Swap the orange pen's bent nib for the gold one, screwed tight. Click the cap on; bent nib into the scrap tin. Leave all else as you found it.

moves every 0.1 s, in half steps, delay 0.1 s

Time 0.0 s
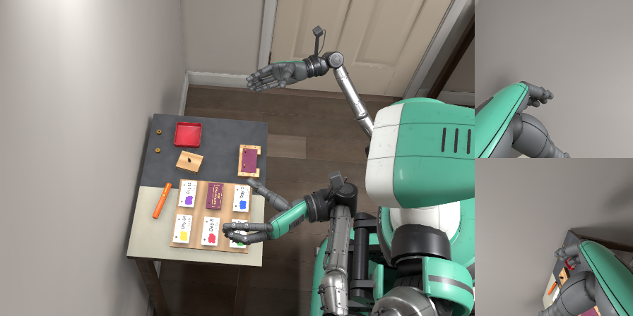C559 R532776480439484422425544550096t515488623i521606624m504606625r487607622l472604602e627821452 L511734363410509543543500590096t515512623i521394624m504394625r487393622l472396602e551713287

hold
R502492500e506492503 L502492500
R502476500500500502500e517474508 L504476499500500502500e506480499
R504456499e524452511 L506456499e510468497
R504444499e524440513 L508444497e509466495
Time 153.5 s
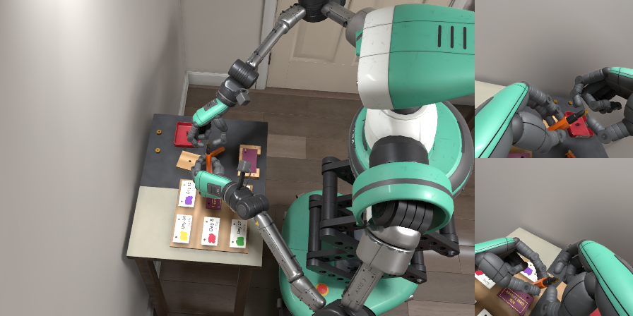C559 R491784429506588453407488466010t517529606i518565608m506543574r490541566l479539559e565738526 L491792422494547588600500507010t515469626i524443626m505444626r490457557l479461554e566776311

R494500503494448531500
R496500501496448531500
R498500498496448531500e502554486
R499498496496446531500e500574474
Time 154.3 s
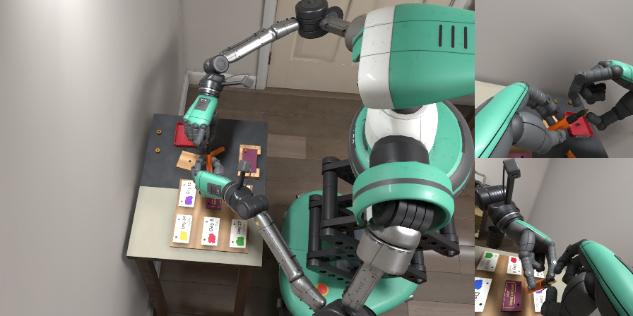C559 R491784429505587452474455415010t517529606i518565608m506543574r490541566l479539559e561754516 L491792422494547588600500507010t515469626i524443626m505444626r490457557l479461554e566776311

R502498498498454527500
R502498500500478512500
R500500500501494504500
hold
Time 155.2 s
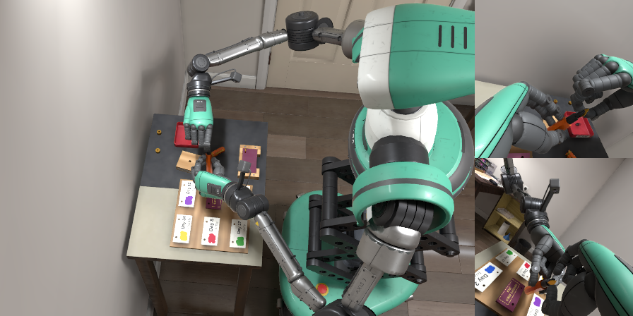C559 R491784429504587451503451413005t517533607i518561608m506543574r490541566l479539559e558756513 L491793422494547588600500507010t515469626i524443626m505444626r490457557l479461554e566776311

Ri501494500
Rt500502500i501494500
R500500500501508494500t500503499i500494499
R500500500502526484500i500499499
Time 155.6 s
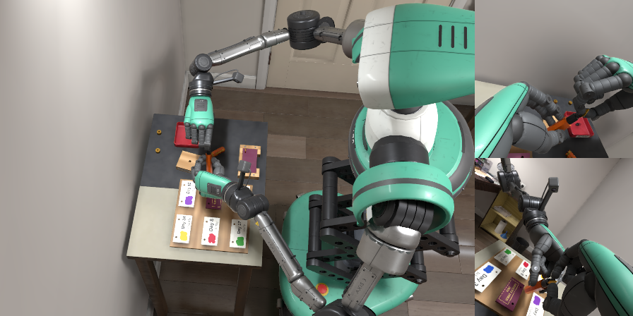C559 R491784429504587451499451413000t517535607i519554609m506543574r490541566l479539559e559756513 L491793422494547588600500507010t515469626i524443626m505444626r490457557l479461554e566776311

R500500502502548473500t500500499i500498498
R503502504503570461500t501502498i501495497m500500499r500500498l500500499
R503500504502578457500t501505497i501493496m500500497r500500497l500500497e538454553
R502498502501572462500
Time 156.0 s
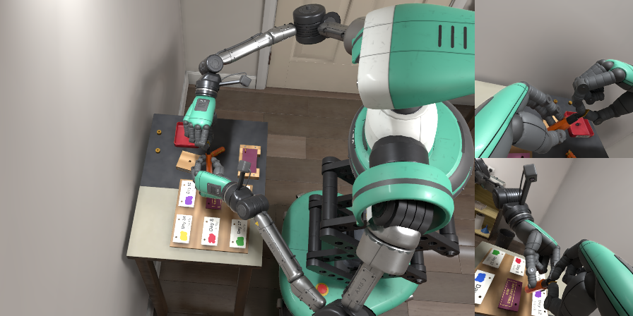C559 R491784429504588452450460423000t517535606i519553608m506543572r490541565l479539558e566751522 L491793422494547588600500506010t515469626i524443626m505444626r490457557l479461554e566776311

R500498502502562467500t501507497i501493496m500500497r500500497
R500498502502556469500m500500497r500500497l501501498
R502498502502554469500m500500497l501501498e498456512
R504498501502554467500m500500497r500500497l501501498
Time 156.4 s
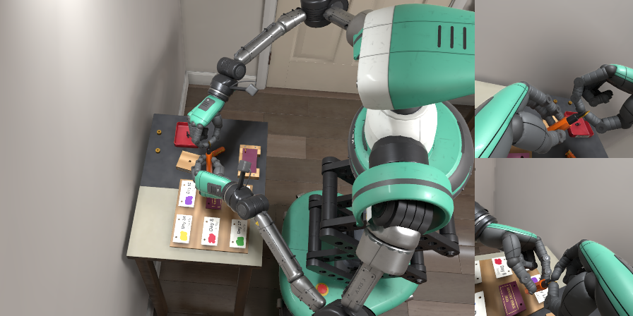C559 R491785430504588452419474448000t517536606i519553608m506544569r490541562l479540555e567742526 L491792422494547588600500506010t515469626i524443626m505444626r490457557l479461554e566776311

R504498499502554467500m500500497l500500498
R502500500503562463500
R502500500504578455500m500500497r500501497l500500498
R502500500505590449500
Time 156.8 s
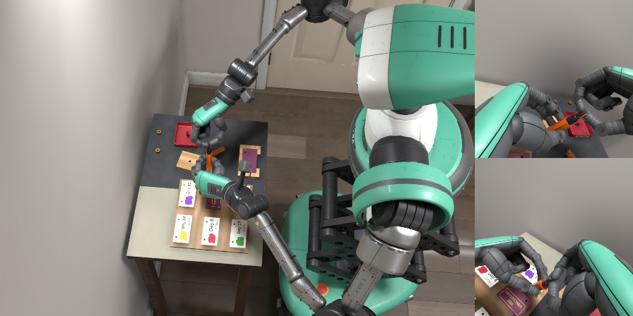C559 R491784430504587451401498487000t517536606i519554608m506544566r490540559l478540553e564742524 L491792422494547588600500506010t514469626i524444626m505444626r490457557l479461554e566776311

R504500499505594447500e439502452
R504500499505594447500m500501498r500501499l500501499
R504498499507594447500
R504498499507594445500e433498426
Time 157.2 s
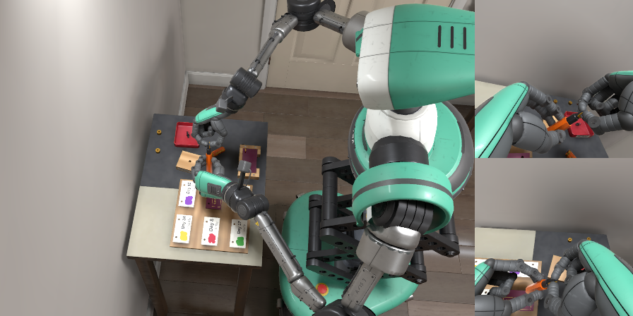C559 R492784430503587450426535557000t517536606i519553608m506544563r490542557l478541551e552742514 L491792422494547588600500507010t515469626i524443626m505444626r490457557l479461554e566776311

R504498497507594445500m500501500r500501499
R504496497505584451500
R504496497503566461500e469498450
R504498499502542473500
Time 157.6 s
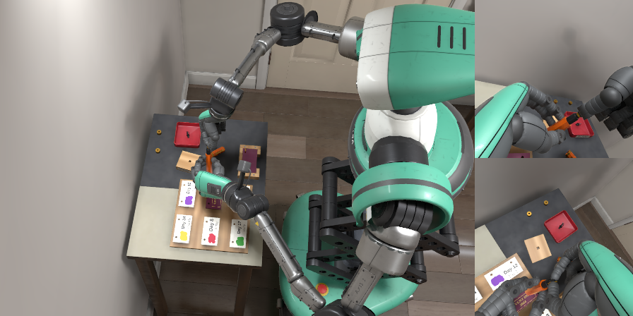C559 R492784430503587451485549586000t517536606i519553608m506545563r490543556l478541551e542742500 L491792422494547588600500507010t515469626i524443626m505444626r490457557l479461554e566776311

R502498500500520488500e490490487
Rt501504498i501495497
R500498500500500500500t501502499i501496498
Rm500499502r500500501l501500501
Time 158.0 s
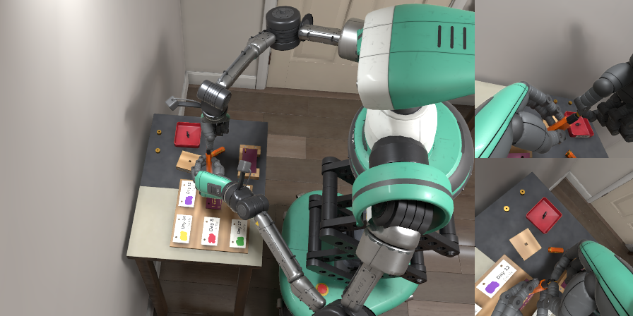C559 R492784430503587451496549587000t517536606i519553608m506545563r490543556l478541551e541741499 L491792422494547588600500507010t515469626i524443626m505444626r490457557l479461554e566776311

Rt500501499i500498499m500500501l500500501
Rt500501500i499500500m500500499r500500499l499500500
Rt500499500i500501500m500501499r500500499l500500499
Ri500502500
Rt500498500i500502500
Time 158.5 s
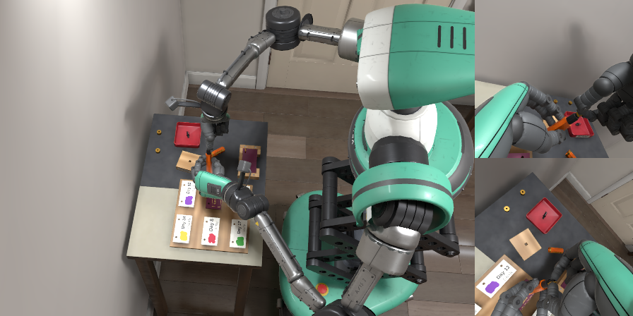C559 R492784430504587451495549587001t517534606i519555608m506546563r490543556l478541551e541741499 L491793422494547588600500507010t515469626i524443626m505444626r490457557l479461554e566776311

Rt500497500i500503500
Rt500492501i499510499m500499504r500500503l501498502
Rt500494501m500498507r500499504l501498505
Rt500498500i499507500m500498507r500497504l500499504
Rm500499507r500498505l500499503
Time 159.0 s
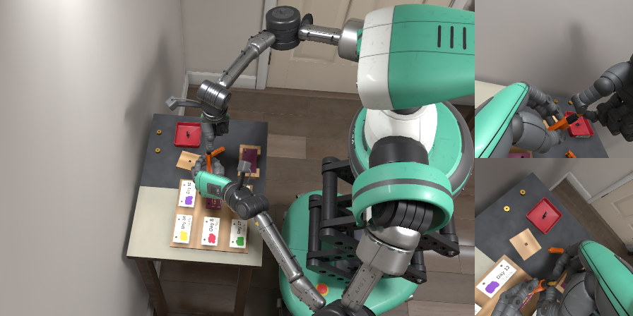C559 R492784430504587451495549587012t517527607i518564607m506544568r490542559l479540554e541741499 L491793422494547588600500507010t515469626i524443626m505444626r490457557l479461554e566776311

R500500500499490506500r499500504l500500502
R500500500498472516500r500500504
R500500502498448529500m500500501r500500502l500500502
R500500502497424541500m500500501r500500502
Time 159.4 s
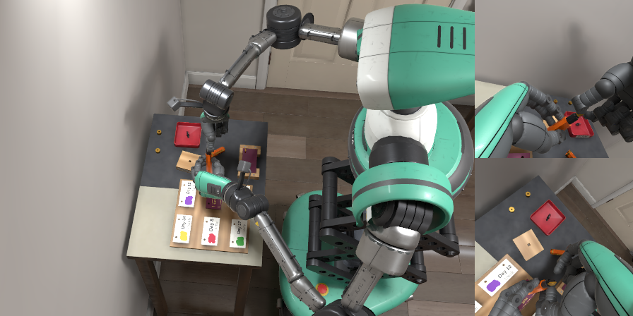C559 R492784430503587451480549585011t517528606i518565608m506543573r490540564l478539557e543741503 L491793422494547588600500507010t515469626i524443626m505444626r490457557l479461554e566776311

R500502502497410551500l500500502e550496568
R498502500495406553500
R498500500495406553500r500500501
R498500500495404553500l501500501e567500566
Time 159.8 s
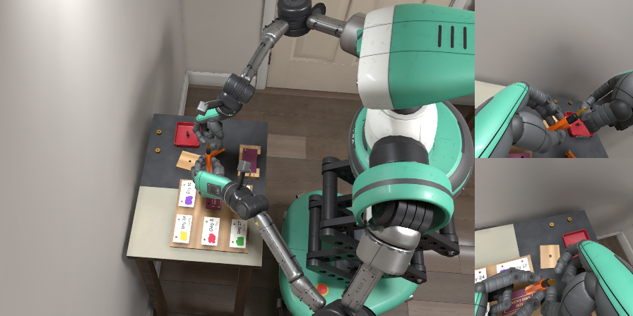C559 R492784430504587452420532551011t517528606i518565608m506543574r490541566l478539559e554741517 L491792422494547588600500507010t515469626i524443626m505444626r490457557l479461554e566776311

R500498500493406553500
R498498500493408553500
R498498500494418547500e539484531
R496498501495434539500
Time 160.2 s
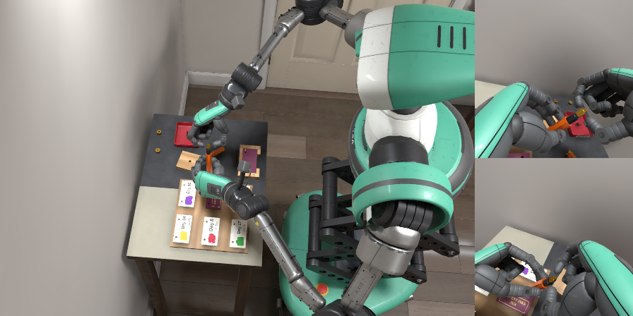C559 R491785430504588452401497486011t517528606i518565608m506543574r490541566l479539559e565740526 L491792422494547588600500507010t515469626i524443626m505444626r490457557l479461554e566776311

R496496501494446533500
R496500501496450529500
R496498503498450531500
R496498501498450531500e501536490
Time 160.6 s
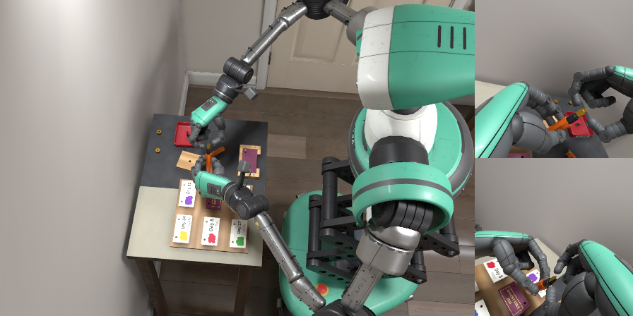C559 R491784429504588452418475449011t517528606i518565608m506543574r490541566l479539559e566739527 L491792422494547588600500507010t515469626i524443626m505444626r490457557l479461554e566776311

R498500498498450529500e502562482
R499500496498446531500e498576470
R501500496497430539500e484578454
R501498496496418547500
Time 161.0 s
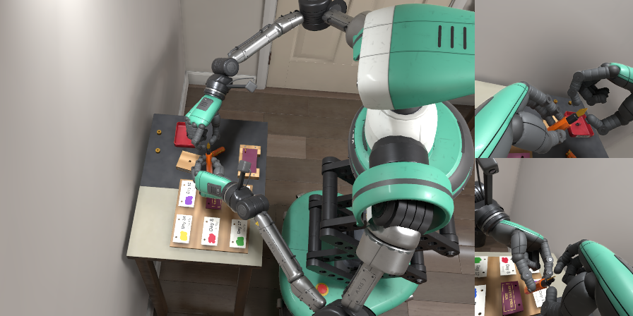C559 R491784429504588452450460423011t517528606i518565608m506543574r490541566l479539559e565753521 L491793422494547588600500507010t515469626i524443626m505444626r490457557l479461554e566776311

R501498496496426543500
R500498498498444533500
R500500498500468518500
hold
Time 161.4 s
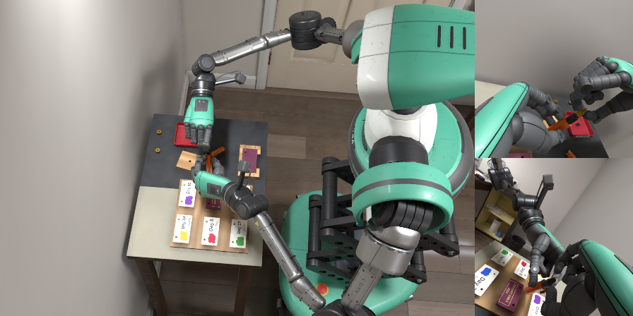C559 R491784429503587451504451413011t517528606i518565608m506543574r490541566l479539559e558757512 L491793422494547588600500507010t515469626i524443626m505444626r490457557l479461554e566776311

hold
hold
R500498500501486508500t500505500i500495500
R502496500500472516500
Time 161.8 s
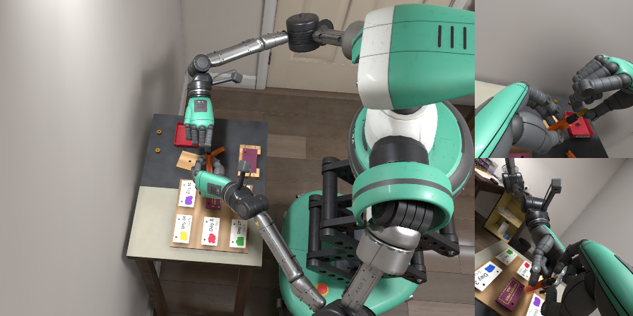C559 R491784429503587452509451413009t517529606i518565608m506543574r490541566l479539559e557757511 L491792422494547588600500507010t515469626i524443626m505444626r490457557l479461554e566776311

R502496498500478512500i500495500
Ri501495500
R500498500500498500500t500501500i501495500
Rt500501500i501495500
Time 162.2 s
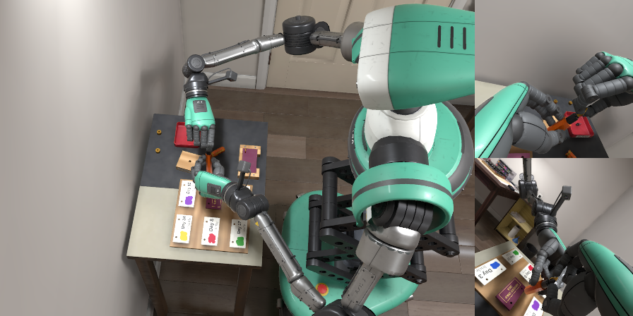C559 R491784429503587452520452415002t517534607i519558608m507543574r490541566l479539559e555757509 L491792422494547588600500507010t515469626i524443626m505444626r490457557l479461554e566776311

R500500500t500503500i500495500
R500500500500504498500t500503500i500495500
R500500500501516492500t500503500i500496499
R500500502502534482500t501501499i501497498
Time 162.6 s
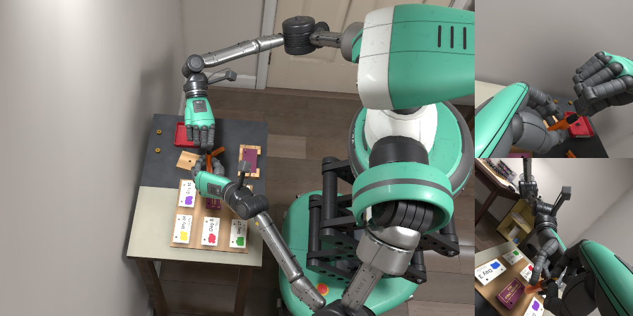C559 R491784428503587452515452414000t517536607i519554609m507543574r490541566l479539559e556757510 L491793422494547588600500507010t515469626i524443626m505444626r490457557l479461554e566776311

R501502504502556469500t501507495i502492494m500500498r500500497l500500498e540494543
R499502504503572461500t502513492i503487491m500500497
R501500504502578457500t502514491i503486490m500500497r500500497l501500497
R501500504502578457500t501515492i503485490m500500497r500500497
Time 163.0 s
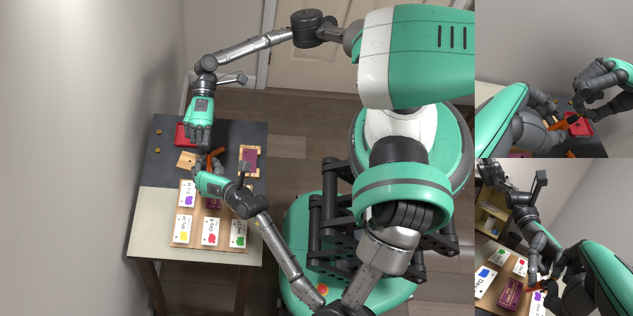C559 R490784429503588452471455415000t518536606i519553608m507543572r490541564l479539558e565755519 L491792422494547588600500506010t515469626i524443626m505444626r490457557l479461554e566776311

R501500504501570462500m500500497r500500497l501501498e522446543
R503498504501562466500m500500497r500500497l500500498
R503500504502558467500m500500497r500500497l500500498
R504498499502558467500e507494505
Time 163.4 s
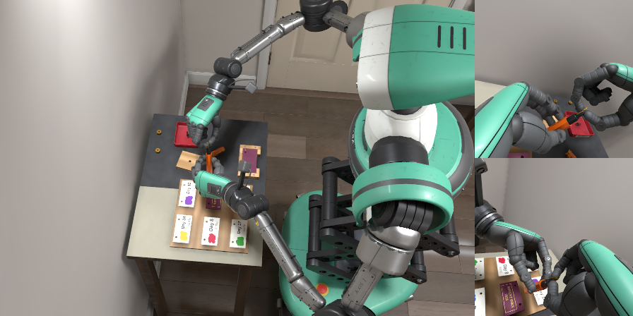C559 R491784430504588452424471441000t518537606i519554608m507543568r490540561l479540555e567745526 L491793422494547588600500506010t515469626i524443626m505444626r490457557l479461554e566777311

R504500499501560466500m500500497r500501497l500501498e505518495
R502500502502558467500
R500500502502552471500m500500497l500501498
R500500502502546473500t501514491m500501498r499501498 L500500500500500500500
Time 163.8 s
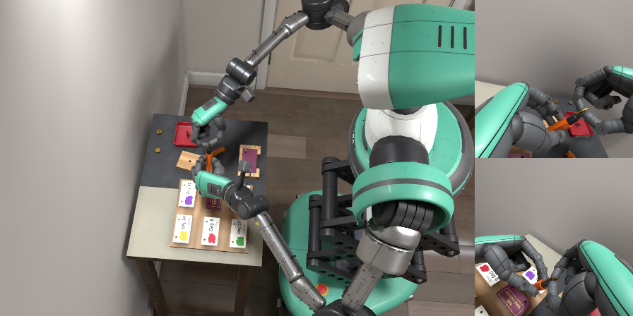C559 R491784430504587451402494482000t518537606i519554609m507543565r490541558l479541552e567748524 L491792422494547588600500506010t514469626i524444626m505444626r490457557l479461554e566776311

R500500500502548473500
R502498500503538479500m500501499l500501499 L500500500
R502498500503520490500
hold
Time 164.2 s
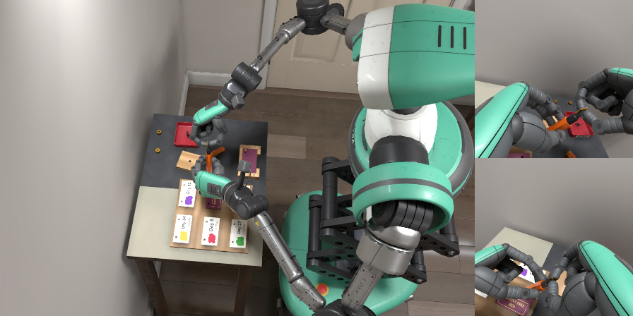C559 R491784430503588452401507507000t518537606i519553609m507545563r490542556l478541551e564749522 L491792422494547588600500506010t515469626i524444626m505444626r490457557l479461554e566776311

hold
R500500500501514492500
R502500500502530482500
R502500498502550471500
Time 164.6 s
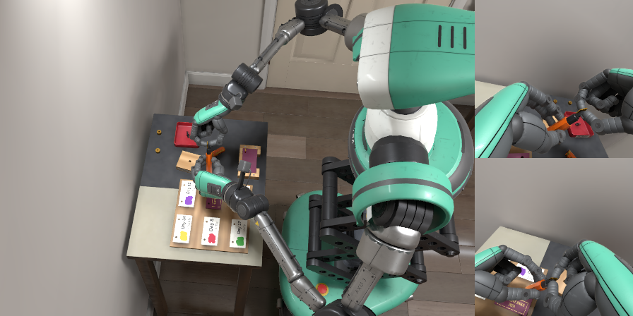C559 R491784430503588452403514518000t518537606i519553608m507545563r490542556l478542551e562750520 L491793422494547588600500506010t515469626i524444626m505444626r490457557l479461554e566776311

R502500500501562466500
R502498498502556469500e458500461
R502498498503540477500
R502498500502522488500
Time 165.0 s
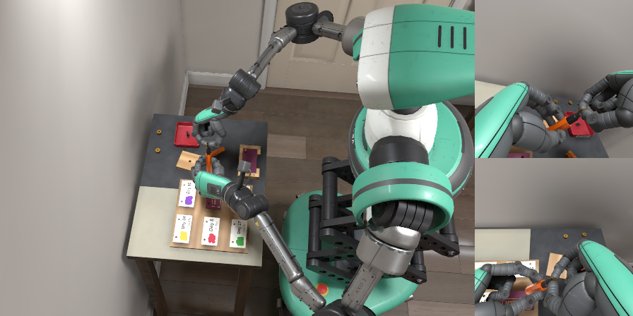C559 R491784430503587451419531550000t518537606i519553608m507545563r490542556l478542551e554750512 L491793422494547588600500506010t515469626i524443626m505444626r490457557l479461554e566776311

hold
hold
R502500500501512494500
R502500498502524486500
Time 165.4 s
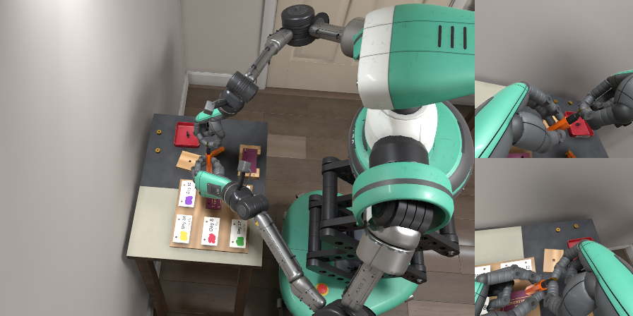C559 R492784430503587452426534558000t518537606i519553608m507545563r490542556l478542551e553751511 L491793422494547588600500506010t515469626i524443626m505444626r490457557l479461554e566776311

R501500496501538478500
R500500498502548473500
R502500498503544475500
R502500498502534482500
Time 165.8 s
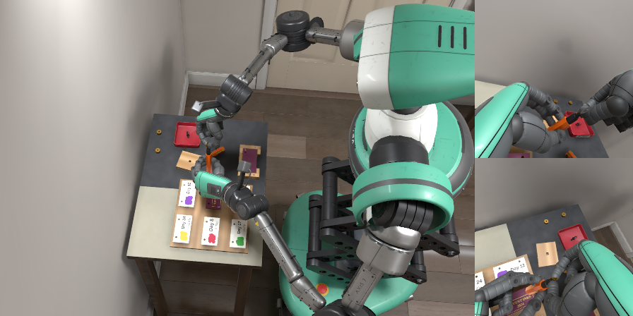C559 R492784430503588452449543575000t518537606i519553608m507545563r490542556l478542551e548751503 L491793422494547588600500506010t515468626i524443626m505444626r490457557l479461554e566776311

R502500500501518490500
hold
R500500498500500498500
R500500498e496492501
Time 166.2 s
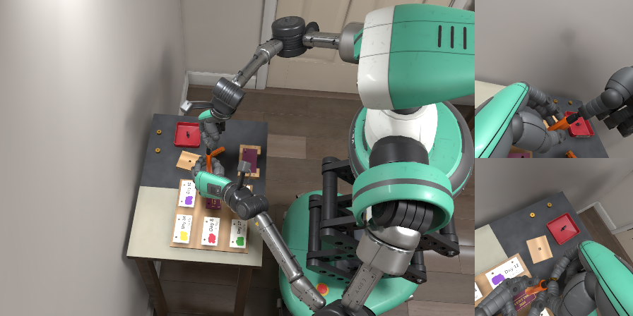C559 R492784430503587452461546580000t518537606i519554608m507545563r490542556l478542551e546752501 L491793422494547588600500506010t515468626i524443626m505444626r490457557l479461554e566776311

hold
hold
R502500500501510494500e493490495
R502500500500522488500e485478492
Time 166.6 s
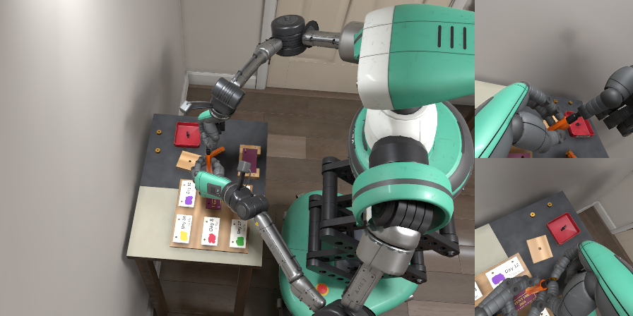C559 R492784430504587452462546580000t518537606i519554608m507545563r490542556l478542551e546750501 L491793422494547588600500506010t515468626i524443626m505444626r490457557l479461554e566776311

R502500498502536482500e478468485
R502500498503544475500i504484489r500501500e475466479
R502498498501540478500e479466481
R502500498500530484500e486474488
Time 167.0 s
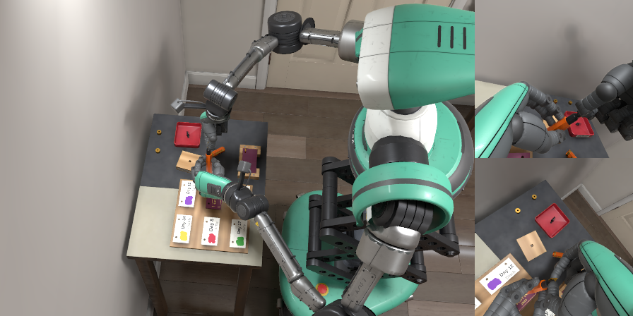C559 R492784430503588452490548587000t517536606i519554609m507545563r490542556l478542551e541743498 L491793422494547588600500506010t514468626i524443626m505443626r490457557l479461554e566776311

R502500500501516490500
hold
hold
hold
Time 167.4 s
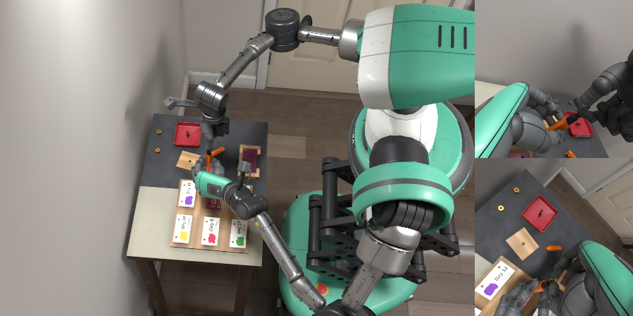C559 R492784430504587452502548588000t516536606i519554609m507545563r490543556l478542551e540741497 L491793422494547588600500506010t514468626i524443626m505443626r490457557l479461554e566776311

R500500500501512494500e495488497
R502500500500526486500e489476491
R500498498501540478500e484464486
R500498498502550473500e483460482
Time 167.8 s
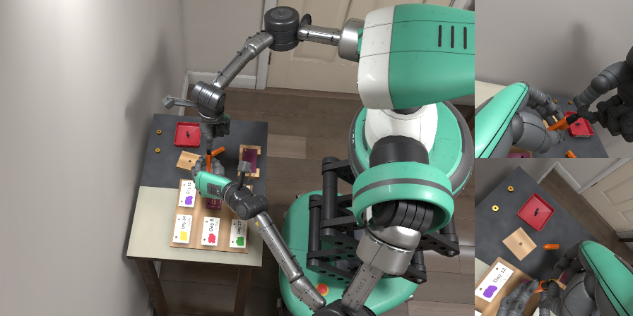C559 R493784429504587451520547586000t515536606i519554609m507545563r490543556l478542551e538737496 L491793422495547588600500506010t514468625i524443626m505443626r490457557l479461554e566776311

R500498498503546475500e488464484
R502498498500534482500e492474489
R502498500499518490500t505514492i503485489
Rt506516491i504484488
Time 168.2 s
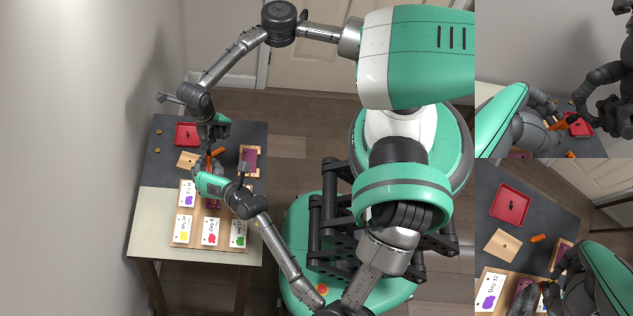C559 R493784429503587451546542578000t514535606i519554609m507545563r490543556l478542551e536731493 L491792422494547588600500506010t514468625i524443626m505443626r490457557l479461554e566776311

R500500500
hold
Rt505512494i503488492
Rt502504498i501496497
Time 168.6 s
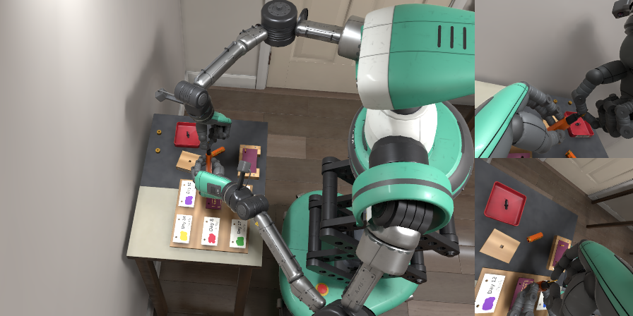C559 R493784429503587451547542578000t514535607i519554609m507545563r490543556l478542551e536732493 L491793422494547588600500506010t514468625i524443626m505443626r490457557l479461554e566776311

Rt500499500i500501500
Rt500498500
Rt500497500i500502500
Rt500497500i500503500
